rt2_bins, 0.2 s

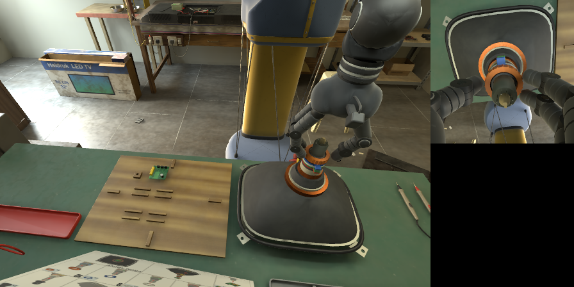R 843 -26 267, -1 -1 -100, -18 -98 1, 52, tips 0 -38 177, 15 37 178, -15 36 178. Base. Camera 1207 -216 625, -71 -9 -70, -11 99 -1

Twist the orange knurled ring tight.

0 127 128 128 128 129 210 167 128 128 128 128 128 128 128 128 128 128 128 128
